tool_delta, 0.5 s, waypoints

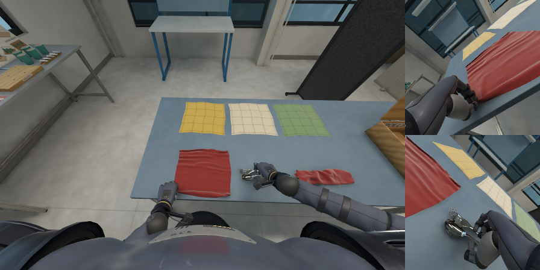R 282 692 237, 0 100 0, -11 0 99, 11, tips 17 29 106, 18 66 107, 6 44 74, -10 40 66, -22 39 59. L -132 697 160, 0 98 21, -2 21 -98, 0, tips 15 -43 122, 21 -56 125, 4 -55 124, -13 -52 122, -28 -54 109. Base. Head 0 54. Camera 716, 0 81 58, 100 0 0

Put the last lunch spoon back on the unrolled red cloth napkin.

R501503521500500500496t500502500i500498501m500500500r500500500l501500501 L500500500t500494498i500506498m500502499r500500500l500500500 B500500500 E500500
